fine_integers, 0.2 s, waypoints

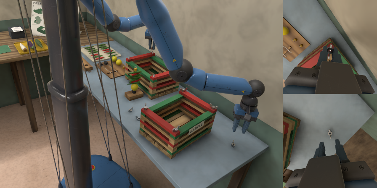R 374 -601 109, 0 1 -100, 50 -87 -1, 32. L 662 158 195, 18 8 -98, 45 -89 1, 17. Base. Camera -612 -785 843, 66 52 -55, 65 -76 7
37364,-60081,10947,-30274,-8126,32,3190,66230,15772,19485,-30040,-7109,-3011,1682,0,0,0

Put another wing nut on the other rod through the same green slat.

37381,-60085,6209,-30331,-8127,2,3190,66239,15736,19483,-30033,-7104,-3006,0,0,7,-1
